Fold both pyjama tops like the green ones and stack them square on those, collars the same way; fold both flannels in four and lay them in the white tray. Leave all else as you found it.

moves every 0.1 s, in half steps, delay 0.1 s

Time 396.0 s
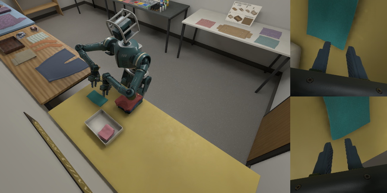C551 R360768497476593472440463429024e327703569 L395768466479594474552533579031e465722432

R494476515511500490500 L491488507517476494500
R494478519507500493500 L489492508512472496505
R495480521507500495500 L487494508510470499500
R495482521507500495503 L483494508508470501505
R495484521507500495500 L483496508508468501500e477490507
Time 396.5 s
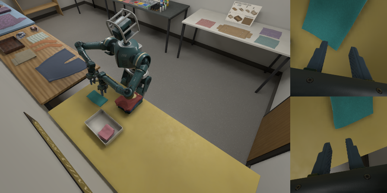C551 R359762502483597481437474426030e327698574 L392765468488598483531520593045e460723435

R493484523505500495500 L481496511508468499504e478480503
R491484525505500495500 L481494509510470499500e477486507
R491484525507500493503 L481496511510470499505
R491484525507500493500 L481496509508468501500
R491484525505500495500 L479498511508470501505
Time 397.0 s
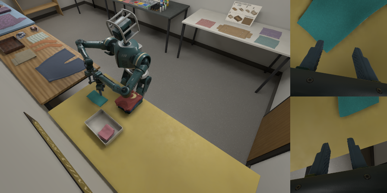C551 R357757508489598486436482425033e327696580 L387764470493599488502512599055e454721437

R491486525505500495500 L481498509510470499500
R493488525507500495504 L483498508510470499505
R493488525507500495500 L483500506508470499500e487490506
R493486525505500495500 L485502508506470499505e486484504
R491486525505500495500 L487502506504468499500e487490506
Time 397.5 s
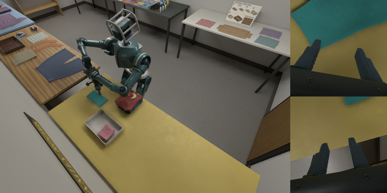C551 R355754515493599492436489424037e328694587 L382763472497600495474504596069e449722440

R492488527505500495504 L487504506504468499505e487500510
R494488527504500497500 L485508506504468499500e487506512
R494488527504500497500 L487510506504468499506
R494488527506500497500 L487512506504468499500
R492490527506500497504 L487512506504468497505
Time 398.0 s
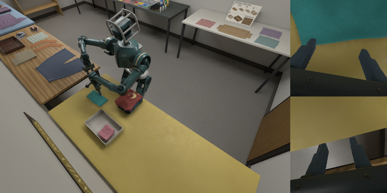C551 R353750522496600496435495424041e330694595 L378765474499600498446501584081e446721443

R492490527503500495500 L489514506502468498500
R493490525503500495500 L489516506502470500500
R495492523504500497500 L490514503502476500500
R496496515504500497500 L494510501502482500500
R497498508 L498504500502490500500
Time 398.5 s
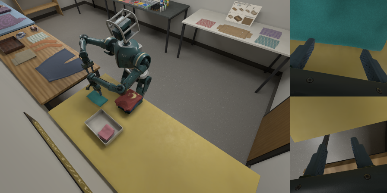C551 R351748529499600499435499424045e332694601 L375769475500600500426500567086e443724446

L500502500500498500503
L500500500500500500500
hold
hold
hold
L500514498
